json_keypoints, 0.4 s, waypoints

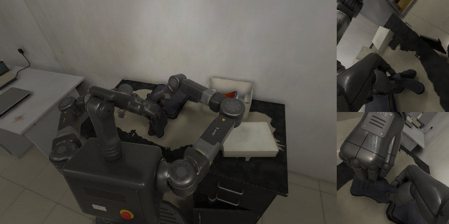R 515 -11 135, -9 3 -100, 12 99 2, 3, tips 16 29 125, 17 51 125, 7 44 64, -10 42 57, -22 42 52. L 431 0 137, 23 -5 -97, 12 99 -2, 2, tips 13 -30 125, 18 -50 125, 6 -45 64, -11 -43 57, -22 -41 52. Base. Camera -209 -303 870, 68 23 -70, 22 -97 -10
{"right": {"points": [524.9, -14.3, 254.4, 513.2, -22.6, 134.7, 516.1, 0.6, 135.1], "thumb": [15.6, 29.1, 124.9], "index": [17.4, 50.6, 125.4], "middle": [6.5, 44.4, 64.1], "ring": [-10.2, 42.3, 57.0], "little": [-21.5, 41.7, 51.8]}, "left": {"points": [403.8, 5.3, 253.6, 432.3, 10.9, 136.6, 429.5, -11.2, 137.0], "thumb": [12.8, -30.2, 125.2], "index": [18.0, -50.3, 125.4], "middle": [6.3, -44.7, 63.7], "ring": [-10.5, -42.8, 57.0], "little": [-21.6, -41.3, 51.6]}, "base": [0.0, 0.0, 0.000]}

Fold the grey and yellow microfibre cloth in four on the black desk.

{"right": {"points": [524.8, -14.2, 254.4, 513.2, -21.1, 134.7, 515.7, -1.3, 135.0], "thumb": [15.6, 40.7, 122.7], "index": [18.8, 40.0, 121.7], "middle": [6.5, 44.3, 64.2], "ring": [-10.3, 42.3, 56.9], "little": [-21.4, 40.9, 51.2]}, "left": {"points": [403.6, 6.0, 253.3, 432.0, 10.0, 136.4, 429.5, -9.9, 136.8], "thumb": [15.3, -43.1, 122.2], "index": [18.2, -39.2, 120.9], "middle": [6.3, -44.7, 63.8], "ring": [-10.7, -43.0, 57.0], "little": [-21.0, -41.0, 51.4]}}
